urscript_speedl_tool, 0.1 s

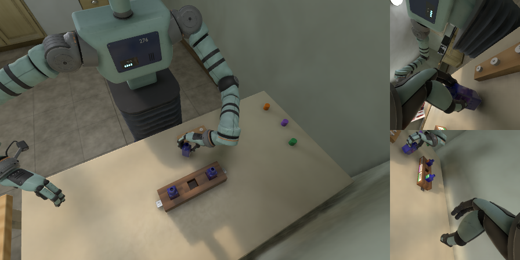R -386 522 116, 16 92 -36, 93 -26 -25, 45, tips 13 10 104, 20 68 105, 5 68 105. L -26 663 349, -35 93 -14, 90 29 -34, 28, tips 13 -18 104, 20 -59 105, 5 -59 105. Base. Camera 724, 1 83 55, 100 -1 0

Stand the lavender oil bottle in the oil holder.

speedl(in_tool([0.000, 0.000, 0.000, 0.00, 0.00, 0.00]), a=5) # right
rq_move(110) # right
set_thumb([0.000, 0.000, 0.000]) # right
set_index([0.000, 0.000, 0.000]) # right
set_middle([0.000, 0.000, 0.000]) # right
speedl(in_tool([-0.086, 0.007, -0.069, -0.36, -0.24, -1.21]), a=5) # left
rq_move(212) # left
set_thumb([0.000, 0.000, 0.000]) # left
set_index([0.000, 0.000, 0.000]) # left
set_middle([0.000, 0.000, 0.000]) # left
set_base([0.000, 0.000, 0.00])
